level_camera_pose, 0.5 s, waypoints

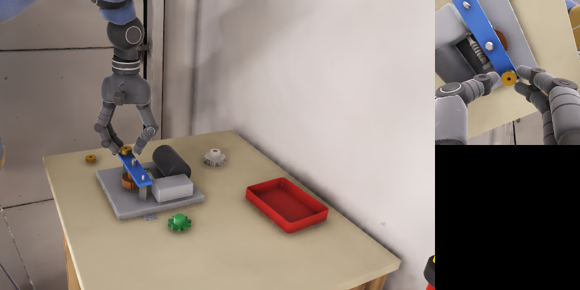R -182 427 865, -1 100 0, -100 -1 7, 27, tips 0 -26 177, 15 24 178, -15 23 178. Camera 1371, 3 43 90, 100 -8 0
R455607466499600500400499507027t500500500i500500500m500500500

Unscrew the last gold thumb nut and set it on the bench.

R454607466500600500449500586027
